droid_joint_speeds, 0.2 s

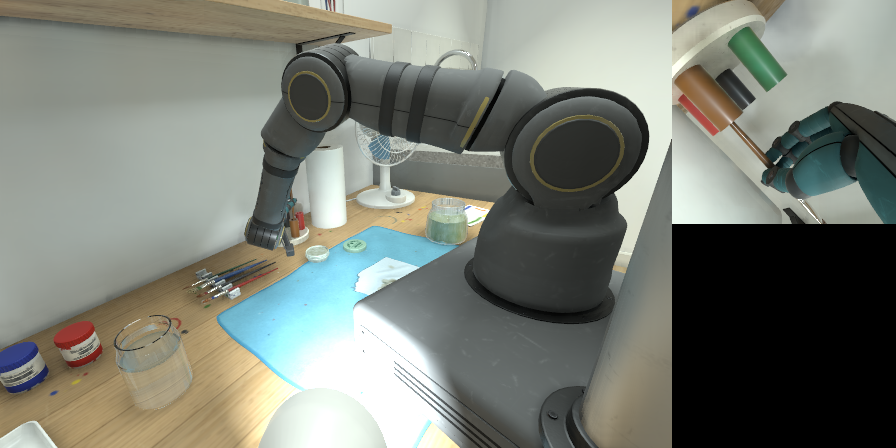R joints -30 68 -13 82 68 -66 -115, 634 10 880, 32 -95 3, 95 31 -4, 4, tips 13 31 105, 20 48 105, 6 47 106. Torso joints 546. Base. Camera -58 366 1128, 75 -54 -39, -60 -80 -6

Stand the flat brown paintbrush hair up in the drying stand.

[0.00, 0.00, 0.00, 0.00, 0.00, 0.00, 0.00, 0.93, 0.000, -0.010, 0.000, 0.002, 0.016, 0.000, 0.000, 0.010, 0.000, 0.000, 0.000, 0.000, 0.00]
